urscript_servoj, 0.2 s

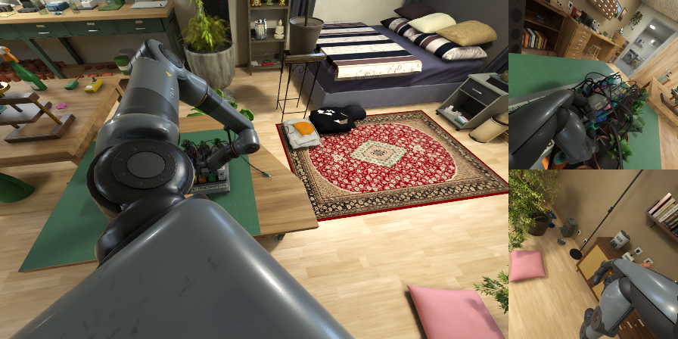R joints 134 94 -131 121 -90 106 -40, 390 -339 297, -1 0 -100, -20 -98 0, 28, tips 17 16 108, 27 77 109, 6 44 75, -13 40 67. L joints 73 77 -120 91 -97 96 75, 291 523 77, -12 90 -41, 93 25 27, 0, tips 15 -37 107, 25 -57 110, 6 -45 64, -14 -43 57. Torso joints 620. Base. Head 43 54. Camera 102 49 625, 43 40 -81, 68 -73 0
servoj([2.3471, 1.6398, -2.2853, 2.1203, -1.5776, 1.8452, -0.6962]) # right
rq_move(182) # right
set_thumb([0.017, 0.016, 0.108]) # right
set_index([0.027, 0.077, 0.109]) # right
set_middle([0.006, 0.044, 0.075]) # right
set_ring([-0.013, 0.040, 0.067]) # right
servoj([1.2803, 1.3526, -2.0985, 1.5802, -1.6969, 1.6793, 1.3119]) # left
rq_move(255) # left
set_thumb([0.015, -0.037, 0.107]) # left
set_index([0.025, -0.057, 0.110]) # left
set_middle([0.006, -0.045, 0.064]) # left
set_ring([-0.014, -0.043, 0.057]) # left
set_torso([0.620])
set_base([0.000, 0.000, 0.0000])
set_head([0.7518, 0.9507])

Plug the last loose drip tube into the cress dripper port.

servoj([2.3446, 1.6294, -2.2836, 2.1153, -1.5721, 1.8430, -0.6934]) # right
rq_move(181) # right
set_index([0.026, 0.077, 0.108]) # right
servoj([1.2664, 1.3314, -2.0985, 1.5534, -1.6922, 1.6763, 1.3098]) # left
rq_move(254) # left
set_thumb([0.020, -0.053, 0.099]) # left
set_index([0.024, -0.040, 0.099]) # left
set_ring([-0.013, -0.043, 0.056]) # left
set_base([0.000, 0.000, -0.0003])
